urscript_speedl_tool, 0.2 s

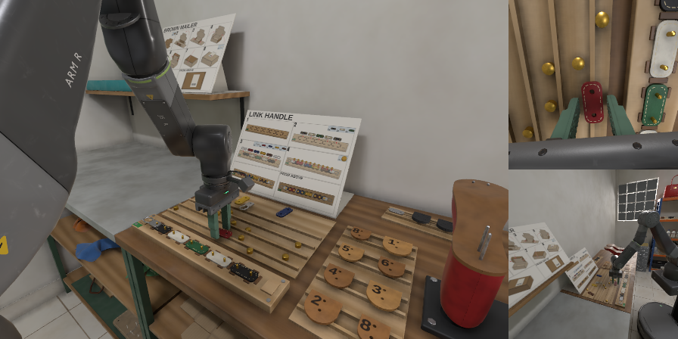R -89 354 529, 0 100 0, -51 0 -86, 35. Base. Camera 381, 0 35 94, 100 1 0

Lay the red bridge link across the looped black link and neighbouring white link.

speedl(in_tool([0.000, -0.005, -0.001, 0.00, 0.00, 0.00]), a=5)
rq_move(215)
set_base([0.000, 0.000, 0.00])
